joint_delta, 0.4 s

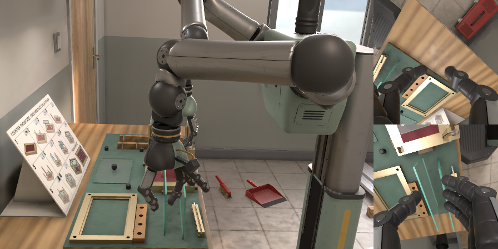R joints 123 5 -112 114 -60 23 28, 407 28 222, 1 -1 -100, -98 17 -1, 30, tips 0 -30 145, 23 17 147, 0 18 147, -23 19 147. L joints 128 65 -127 114 -82 13 -11, 457 386 218, 0 -1 -100, 82 57 0, 26, tips 0 23 145, 23 -102 129, 0 -21 146, -23 -99 132. Torso joints 790. Base. Camera 476 1161 656, -7 -95 -32, -100 6 5

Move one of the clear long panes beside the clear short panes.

R480373514394515513472490t500507500i500498500m500498499r500497500 L498499500501502499502500t500500500i500500500m500499500r500496496 T501 B500500500
